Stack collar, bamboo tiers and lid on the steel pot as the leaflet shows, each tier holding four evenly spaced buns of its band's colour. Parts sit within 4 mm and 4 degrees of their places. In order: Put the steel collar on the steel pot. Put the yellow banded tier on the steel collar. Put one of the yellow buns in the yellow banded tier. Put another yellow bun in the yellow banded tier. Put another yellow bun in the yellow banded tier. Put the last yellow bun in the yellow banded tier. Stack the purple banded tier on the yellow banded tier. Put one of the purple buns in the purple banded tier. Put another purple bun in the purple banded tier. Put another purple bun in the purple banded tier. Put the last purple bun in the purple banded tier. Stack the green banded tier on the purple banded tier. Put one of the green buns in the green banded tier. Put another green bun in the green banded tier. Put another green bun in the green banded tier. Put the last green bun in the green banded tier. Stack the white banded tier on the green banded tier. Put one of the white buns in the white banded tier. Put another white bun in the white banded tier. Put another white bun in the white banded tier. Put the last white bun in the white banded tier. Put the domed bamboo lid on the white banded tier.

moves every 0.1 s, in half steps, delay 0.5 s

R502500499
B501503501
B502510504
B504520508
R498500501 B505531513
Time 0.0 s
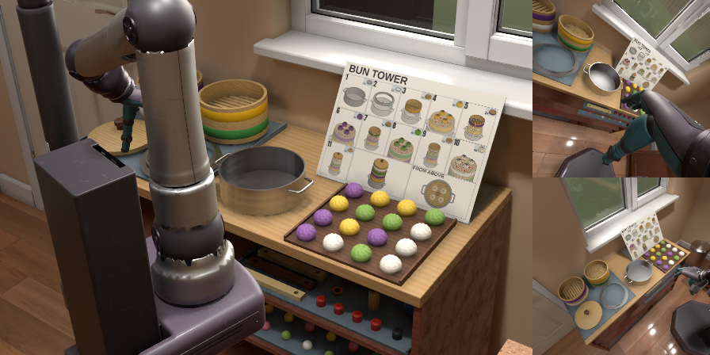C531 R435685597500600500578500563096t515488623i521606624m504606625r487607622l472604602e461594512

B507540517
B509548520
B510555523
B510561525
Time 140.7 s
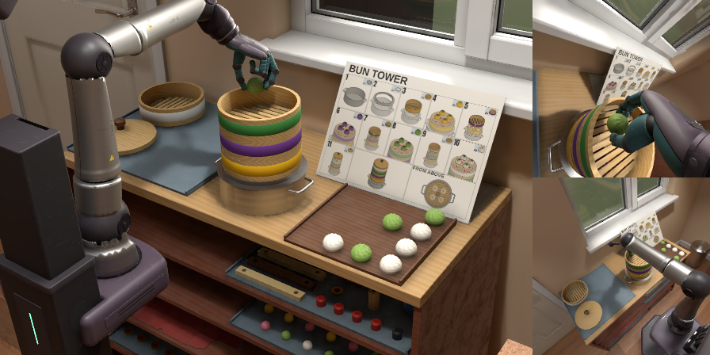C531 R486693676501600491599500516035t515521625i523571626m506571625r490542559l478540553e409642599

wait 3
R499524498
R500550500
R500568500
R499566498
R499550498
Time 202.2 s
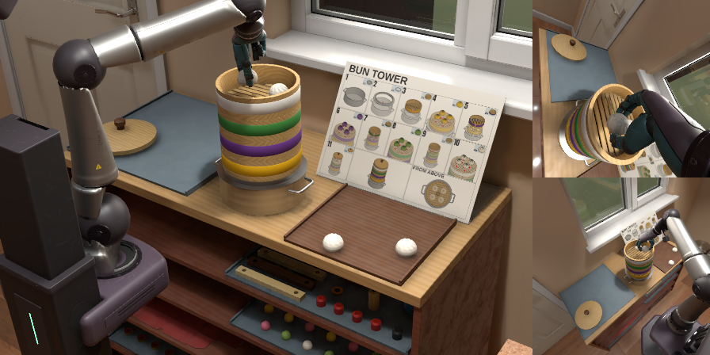C531 R481678655509600501484500599037t515519624i523572625m507571625r490542559l478540554e408641589

hold
hold
hold
R501500497
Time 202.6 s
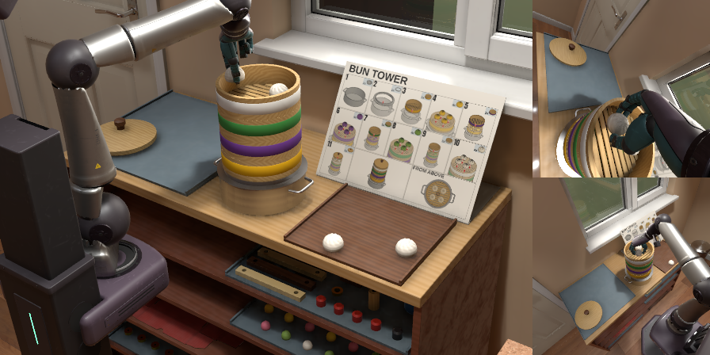C531 R475679662509600501484500599037t515519624i523572625m507571625r490542559l478540554e405641589

R502500496
hold
R502500496
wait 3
R499524498
R500548500
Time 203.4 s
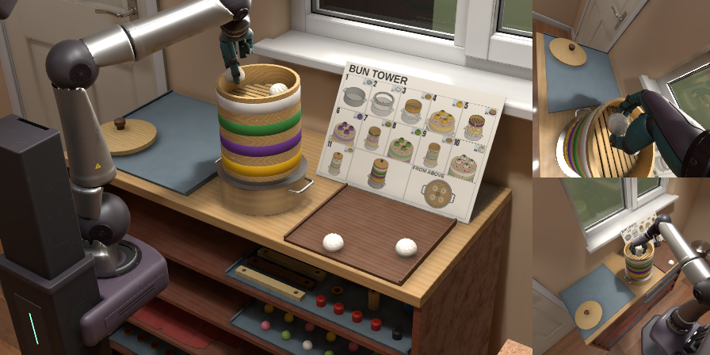C531 R475680662509600502484500599037t515519624i523572625m507571625r490542559l478540554e404641589

R500566500
R502564499
R501552497
R501534497
R499518498
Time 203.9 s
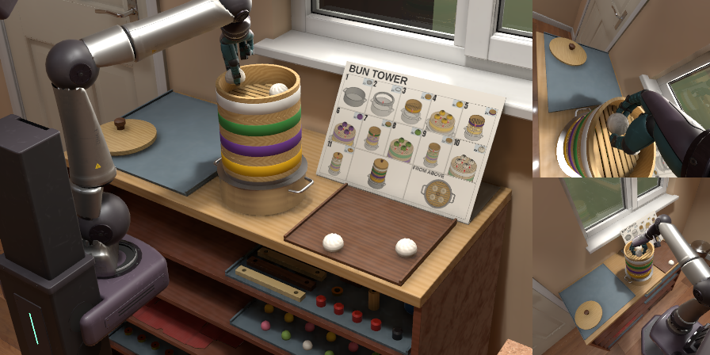C531 R476682662509600502484500599037t515519624i523572625m507571625r490542559l478540554e404641589

hold
hold
hold
Rt500502500i500499500m500499500
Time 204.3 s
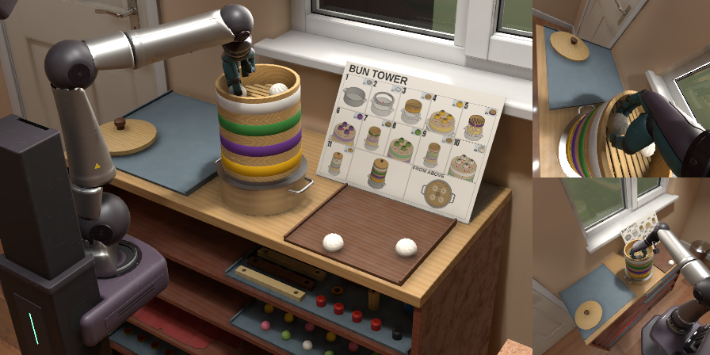C531 R476692662509600501484500599037t515519624i523572625m507571625r490542559l478540554e404641589

R501496497t501500500i500500501m500499500
R501494497t500498500i500502500m500502500
R501488497t500496500i500504500m500504500
R499476498t500490500i500510500m500513500r500500502l500500501
R502462496t500492500i500510500r500500503l500499503
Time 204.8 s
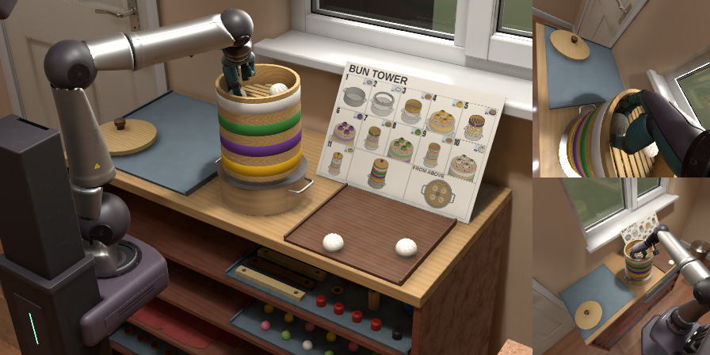C531 R476693662509600502484500599037t515519624i523572625m507571625r490542559l478540554e404641589

R519450489500506500500r500501503l501499504
R543444478500514500500r500500502l501499504
R568446461500522500500r500500502l501500502
R585452447500526500500l500500502
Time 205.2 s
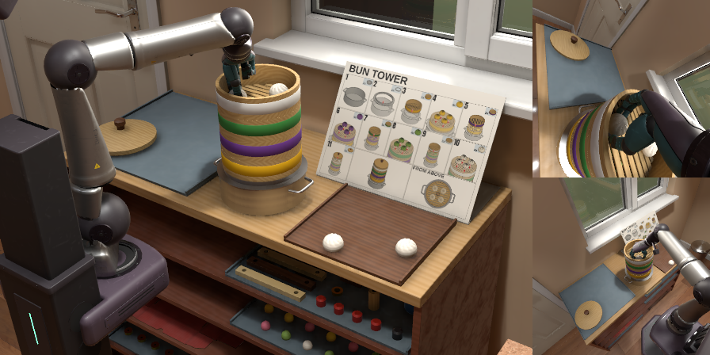C531 R476692662509600502484500599043t515516624i523575625m507574625r490542559l478540554e404641589

R597464432500530500500r500500502
R604472424500532500500
R607486417500534500500r500499501
R606498416500536500500r500499501
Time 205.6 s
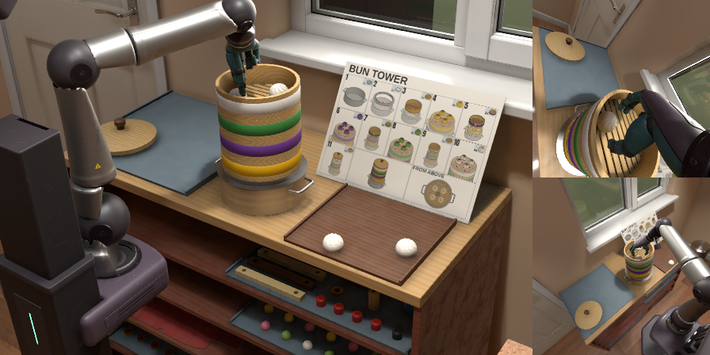C531 R480684660509600501488500599059t515510624i523584625m507584625r490542563l479539558e405641589

R604520417500536500500
R601540419499536498500r500499501
R598560422499536498500
R592574426499536498500
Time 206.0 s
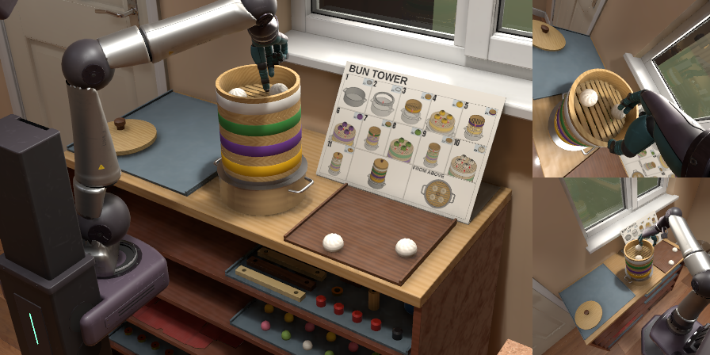C531 R496678649509600500506500600060t515509624i523584625m507584625r490542565l478539560e412641590

R588584428500536500500e543510487
R583592431500536500500
R581596432500536500500
R579598436499536498500
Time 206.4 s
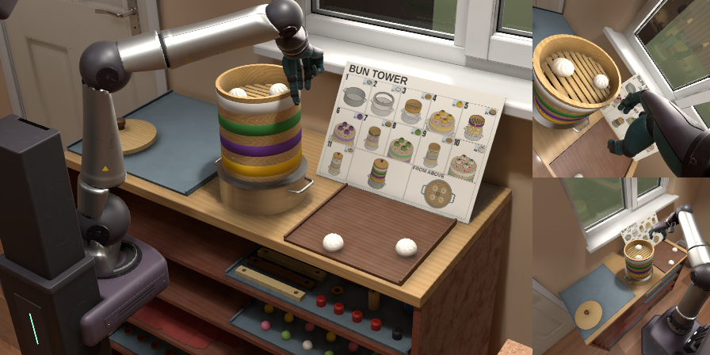C531 R512681636509600498524500597060t515509624i523584625m507584625r490541566l478539560e420642589

R579600436499536498500
R577602437499536498500
R577602437499536498500
R575602438499534498500
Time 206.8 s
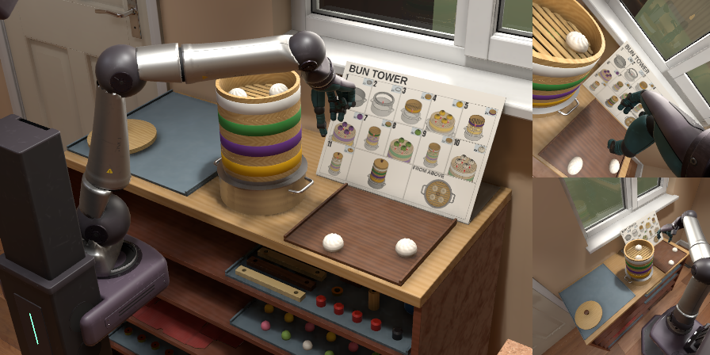C531 R529696623508600496547500588060t515509624i523584625m507584625r490540566l478539560e427644588

R573602439499534498500
R573600439500532500500
R571596443502532499500
R568590445501530497500
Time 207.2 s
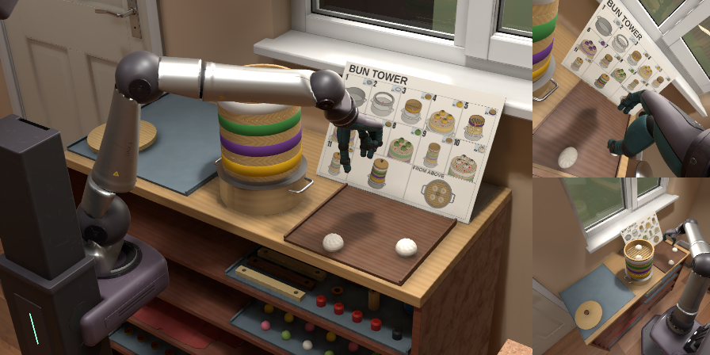C531 R543714612506600494564500577060t515509624i523584625m507584625r490540566l478539560e437647586

R558578453499526498500
R547564461499520498500
R530540476499514498500
hold
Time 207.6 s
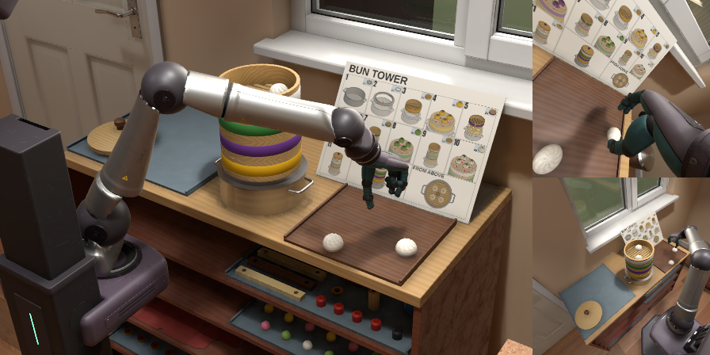C531 R556731602505600493578501563060t515509624i523584625m507584625r490540566l478539560e448652585

hold
R497498499
hold
hold
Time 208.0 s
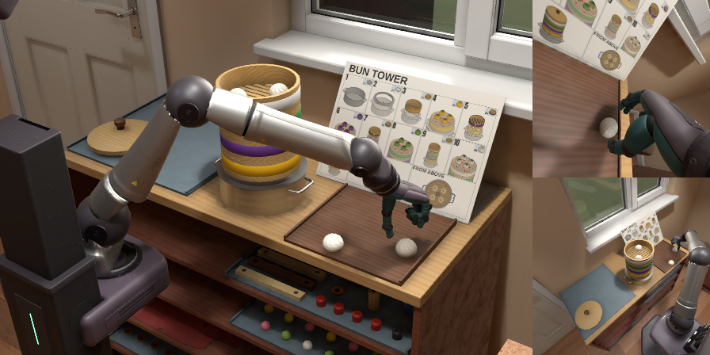C531 R566744594504600492586500550060t515509624i523584625m507584625r490540566l478539560e459660585

hold
hold
R496496500
R494496501
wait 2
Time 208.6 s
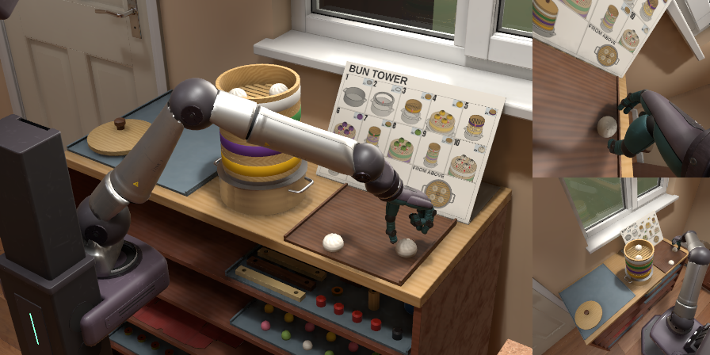C531 R567746593505600492587500549060t515509624i523584625m507584625r490540566l478539560e461661585

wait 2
R497528499t500506500i500495500m500495500
R497554499
R497562499t500506500i500495500m500495500
R497546499t500504500i500495500m500495500
R498524501t500504500i500495500m500495500
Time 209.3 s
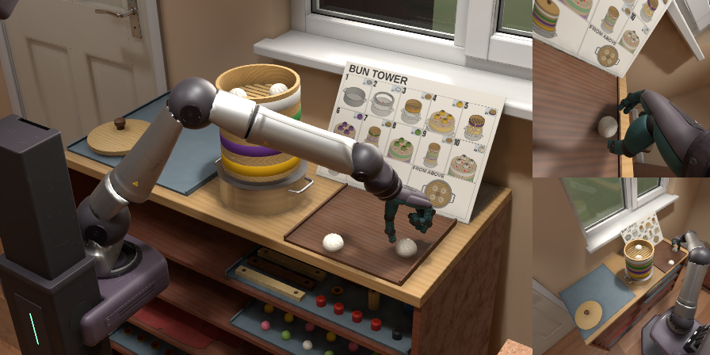C531 R567746593505600492587500549060t515509624i523584625m507584625r490540566l478539560e460661585

Ri500495500m500495500
Rt500503500i500495500m500495500
Rt500498500i501500500m500496500
Rt500500501i500499500m499500500
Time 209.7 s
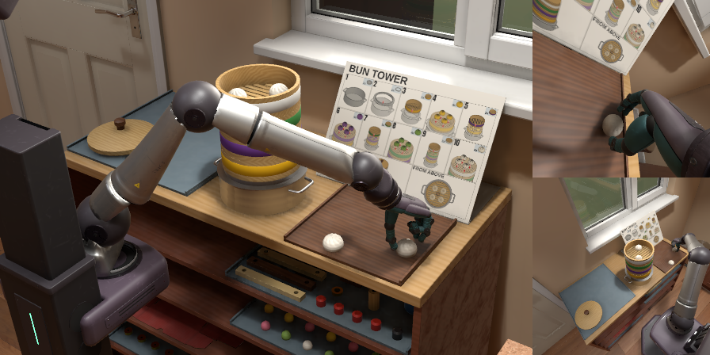C531 R567753593504600492587500548050t515515624i523579625m507580625r490540566l478539560e462662584

Rt500506500i500498500m500499500r500500499l501500499
Rr500500497l501500497
R497496499t500507499i500496499m500497499
R497484499m500496499r500500497
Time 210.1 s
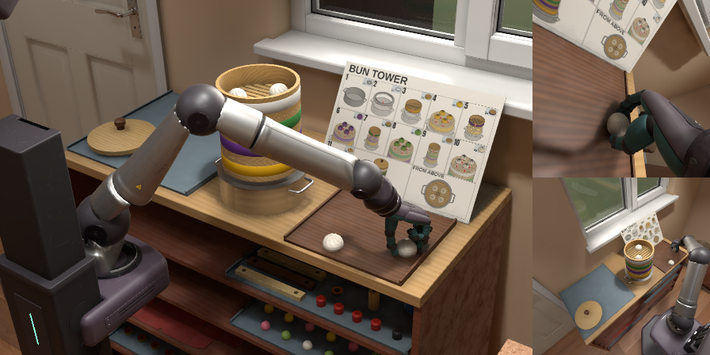C531 R567756593505600492587500549041t515517624i524574625m507574625r490540566l478539560e463663583

R495466503i499496499r500500497l500500498
R480438514500502500500l500500498
R463416528500504500500t501506499r500501498l500501498
R443400542500506500500
R429394550500508500500
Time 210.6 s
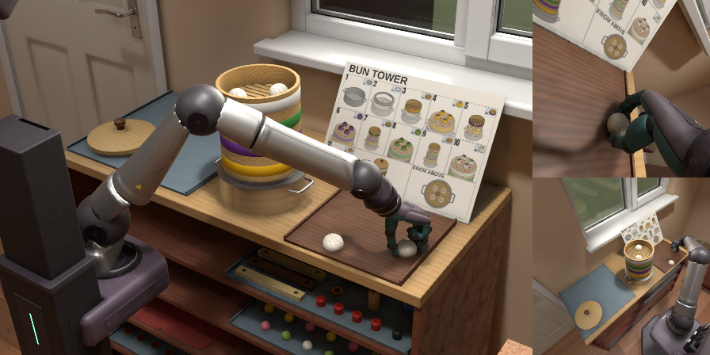C531 R567756593505600492587500549039t515519624i524573625m506573625r490540563l479539557e463663583

R422392557500510500500i500497500r500501498l500501499
R420394558500512500500
R419394560501512502500
R419396560501512502500
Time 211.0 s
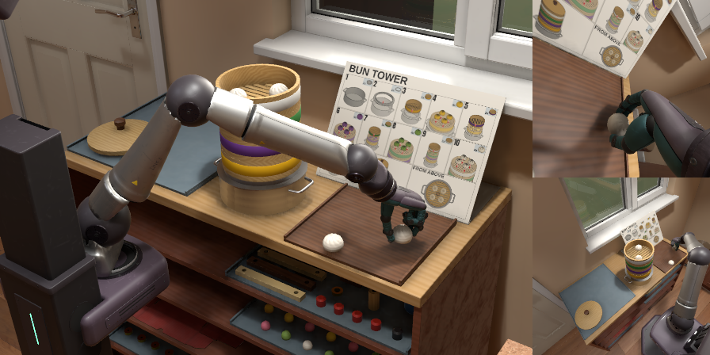C531 R563746596504600492588500547038t515519624i523572625m506572625r490541561l479540555e459659586

R419396560501512502500
R419396560500512500500
R419396560500512500500
R417396560500512500500
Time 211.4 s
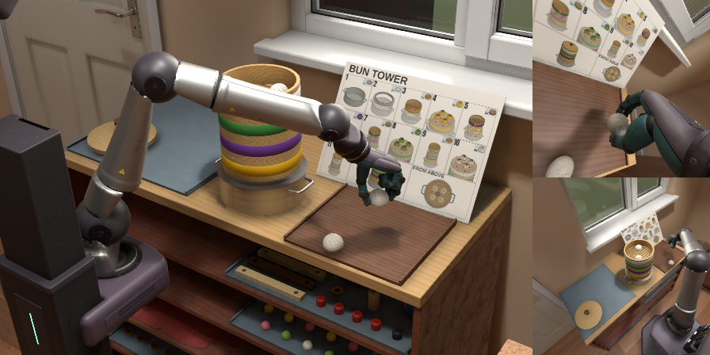C531 R551728606504600492591500542038t515519624i524572625m506572625r490542559l478541554e443650592

R417398560500514500500
R418398561500514500500
R416402562501512502500
R415406565501512502500
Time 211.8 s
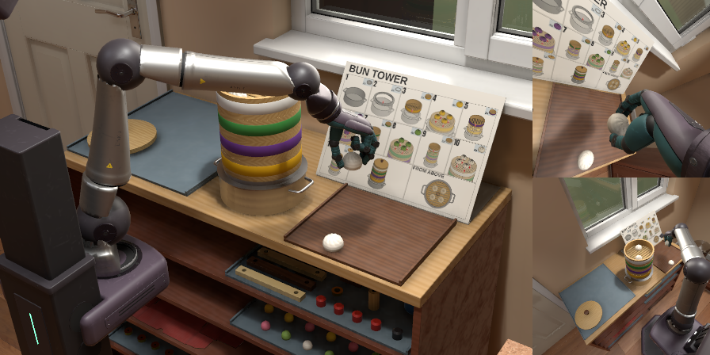C531 R537710616504600492593500536037t515520624i524572625m506572625r490542559l478541554e426644595

R410414568499512503500
R403426572498512501500
R394452577500510500500
R391478579500510500500
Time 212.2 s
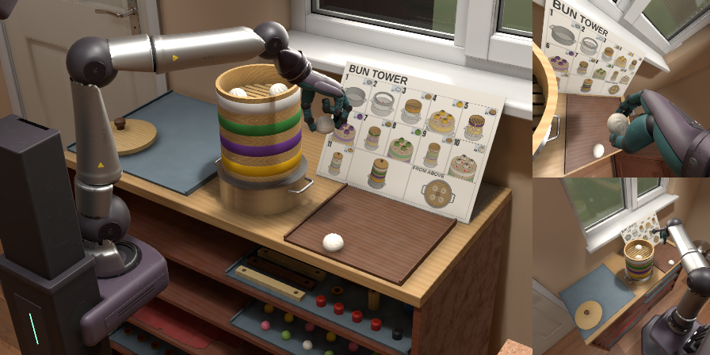C531 R523693627503600491596499528037t515520624i524572625m506572625r490542559l478541554e413641593

R401500569500508500500
R419512556500506500500
R450512533500504500500t499505500i500497500m500497500
hold
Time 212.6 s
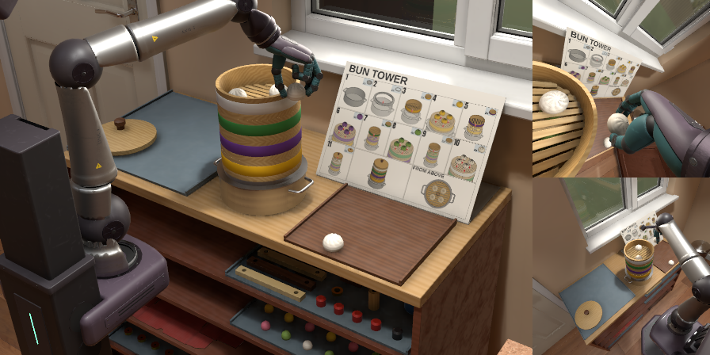C531 R508679639502600491598500521037t515520624i524572625m506572625r490542559l478541554e406641590

hold
R499500498501500502500t500507499i500496499m499496499
hold
hold
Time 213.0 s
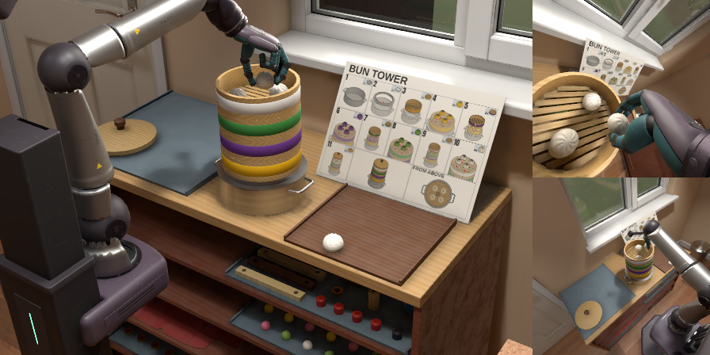C531 R492679650502600491599499517037t515520624i524572625m506572625r490542559l478541554e401641586

R501524497
R503550498
R503568498
R501566497
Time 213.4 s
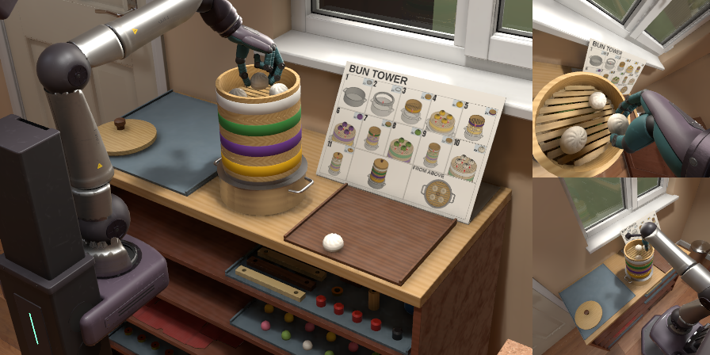C531 R490679651502600491599500516036t514520625i524571625m506571625r490542559l478541554e401641586

R501552497
R499534498
R499518498
hold
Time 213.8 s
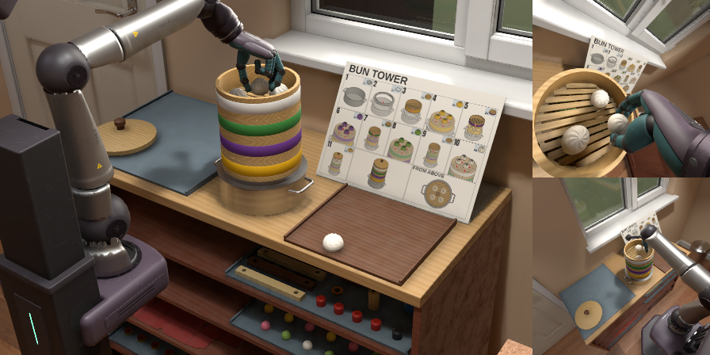C531 R490684651501600491599500516035t514520624i524570625m506571625r490542559l478541554e401641585

hold
hold
Rt502507499
hold
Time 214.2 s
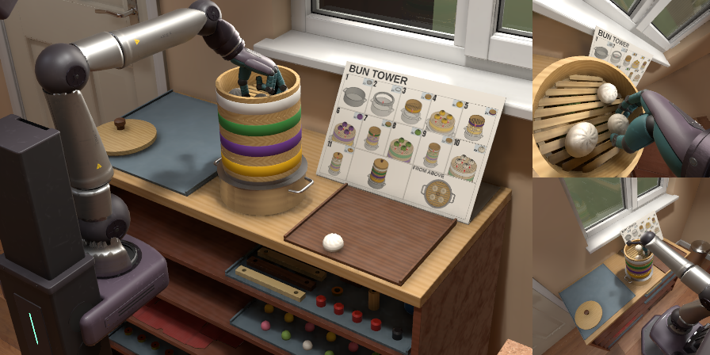C531 R490693651502600491599500516035t514520624i524570625m506571625r490542559l478541554e400641585

R502500496
hold
hold
hold
Rt500505499m500498499
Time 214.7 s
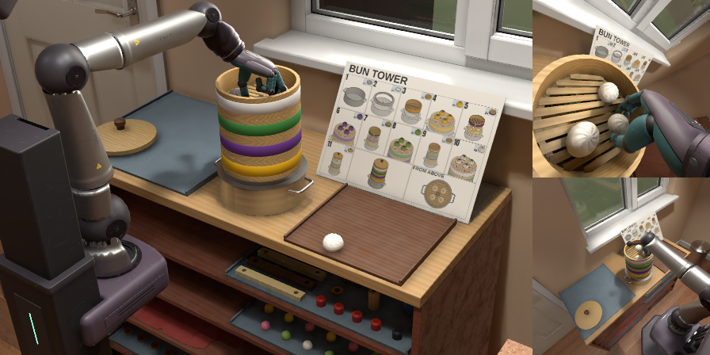C531 R490693651502600491599500516035t514520624i524570625m506571625r490542559l478541554e400641585

R502498499t500502500i500499500m500499500
R502494499t500499500i500501500m500501500
R501490497t500497500i500504500m500504500
R499476498t500495500i500506500m500506500
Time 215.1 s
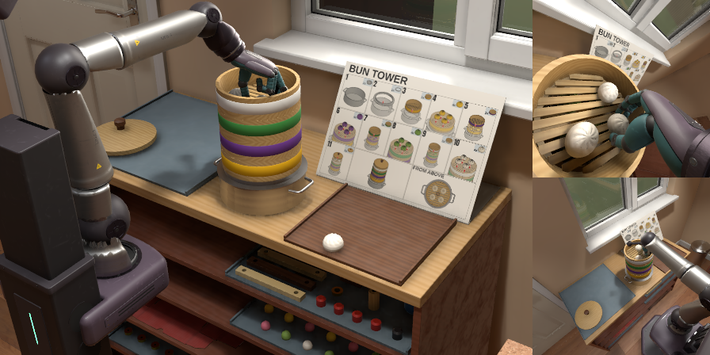C531 R490693651502600491599500516035t516520624i524570625m506570625r490542559l478541554e400641585

R501460497t500489500i500513500m500513500r500499503l500500502
R503440498t500492500i500510500r500498503l500500503
R509428492r500498504l501498505
R525432479500498500500r500499503l501498503
R542446464m501500500l501499503
R561472446r500500502
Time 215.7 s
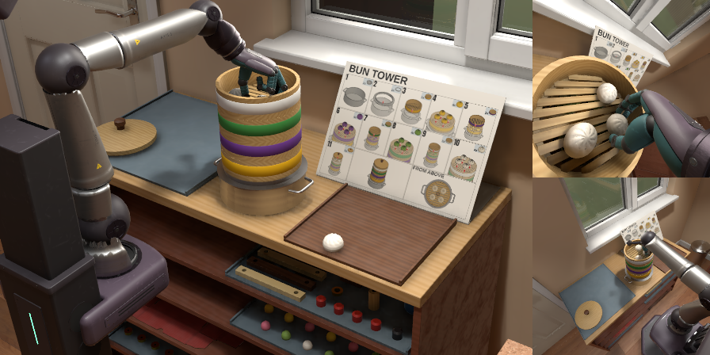C531 R491692651502600491599500516042t515517625i524574625m506574625r490542559l478541554e400641585

R574496436l500500501
R583522427r500501502
R584542426
R581564424
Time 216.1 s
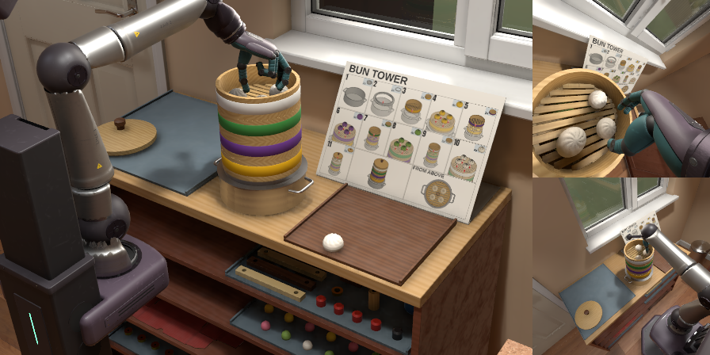C531 R492681650502600491599500516059t515510625i524584625m506584625r490539563l479539558e401641586

R574576425
R565588421
R555596420
R546602416
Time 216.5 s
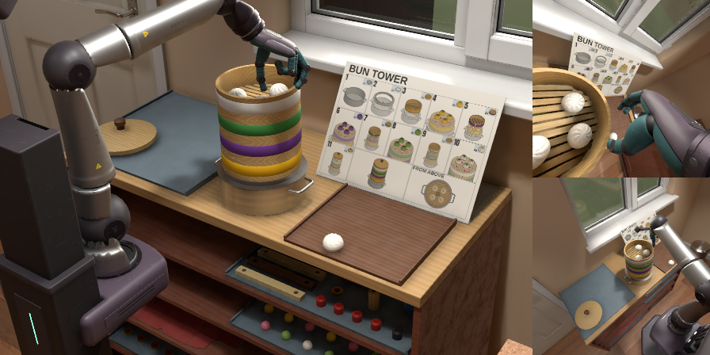C531 R503679641501600491599500517060t515509625i524584625m507584625r490540565l479539559e404641588

R537606416
R530610420
R524614426
R519620436
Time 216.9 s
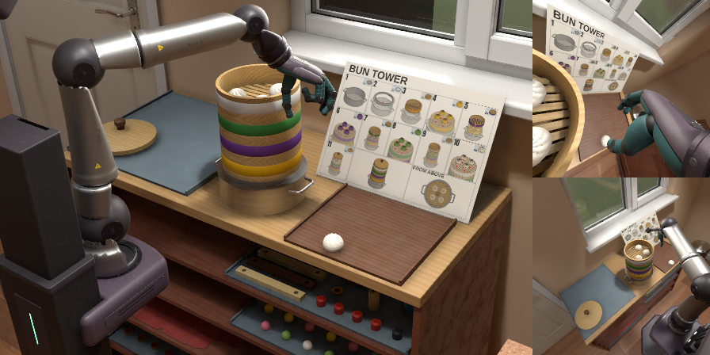C531 R517691628501600491599500517060t515509625i524584625m507584625r490540566l479539559e408641591

R514622444
R508620454
R506616462499502498500
R504602470
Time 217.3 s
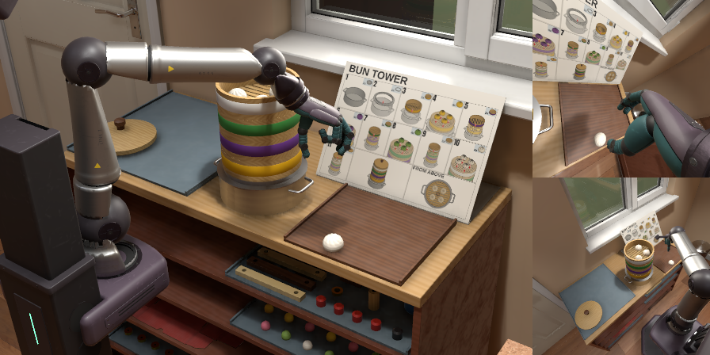C531 R524709614501600491599500517060t515509625i524584625m507584625r490540566l479539559e412641592

R500586477500502500500
R500554484500502500500
R498528492
hold
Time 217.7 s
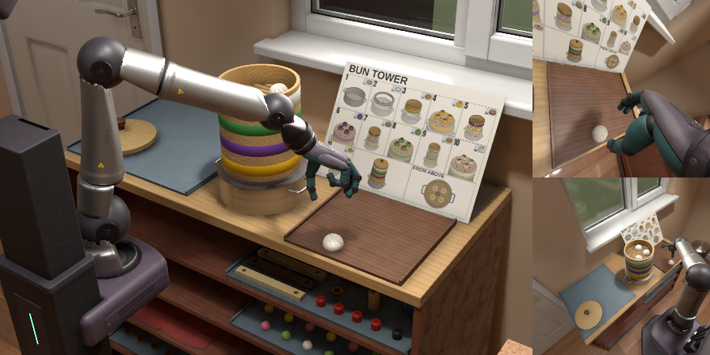C531 R527727605501600491599500517060t515509625i524584625m507584625r490540566l479539559e419642594

hold
hold
R499498498
hold
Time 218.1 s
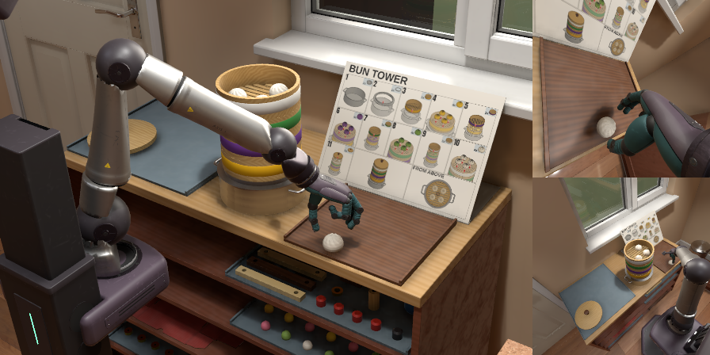C531 R527744600501600491599500516060t515509625i524584625m507584625r490540566l479539559e427644595

R500514500t500505500i500495500m500495500
R500542500
R500558500i500495500m500495500
R500552500t499504500i500495500m500495500
R500534500t499504500i500495500m500495500
Rt500504500i500495500m500495500
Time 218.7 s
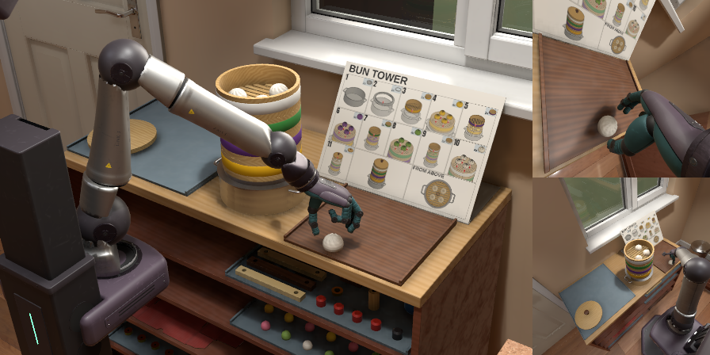C531 R527746600501600491599500516060t515509625i524584625m507584625r490540566l479539559e427644595

R497506499t500504500i500495500m500495500
Rt500504500i500495500m500495500
Rt500499500i499500500m500495500
Rt501504499i499498499m500499499r500500499
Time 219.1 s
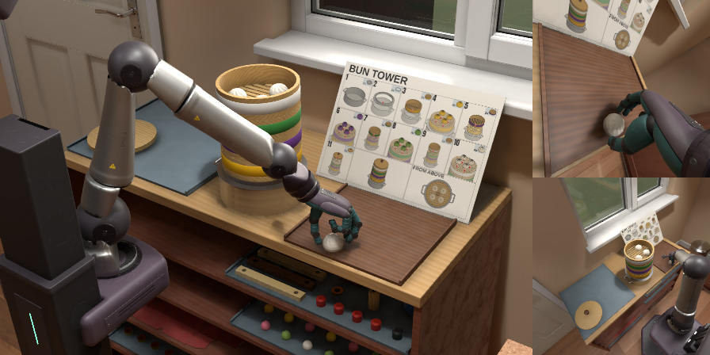C531 R528754600501600491599500516049t515514625i524578625m507578625r490540566l479539559e432645596

Rt501507499i499498499m500499499r500500497l500500498
Rt501507499m500500499
R499490498t500505500i500497500m500498500r500500497l501500497
R499476498r500500497
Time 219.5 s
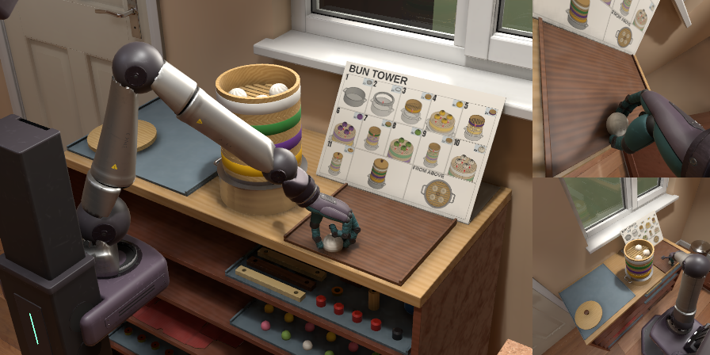C531 R527756600501600491599500516041t515517625i524573626m507573625r490540566l479539559e434646596

R499452503l500501498
R497428506t500505499r499501498
R496406514t501506499i500496499m500497499l500501499
R495390519
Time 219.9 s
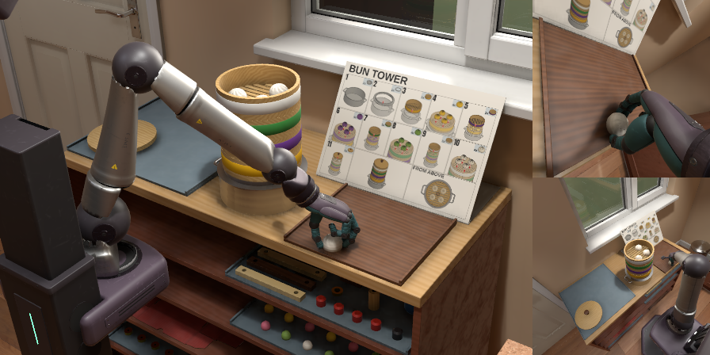C531 R527756600501600491599500516039t515518624i524573625m507572625r490540564l479539558e434646596

R492380526
R490374531t500506499i499497500r500501499l500500499
R487370538
R486370543
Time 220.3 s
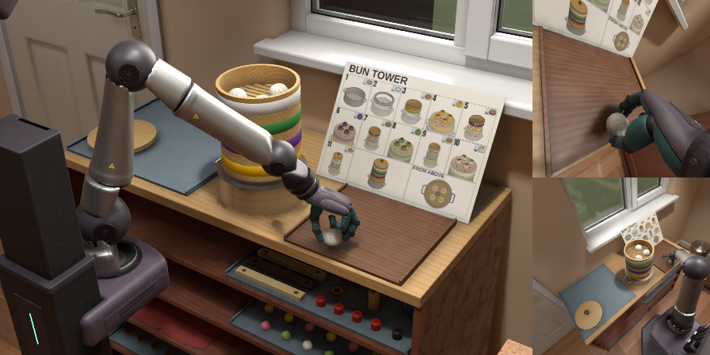C531 R527750600501600491599500516039t515518625i524572625m507572625r490540561l479540555e429645596

R483372551i500496499
R481376559
R476380567
R473386573
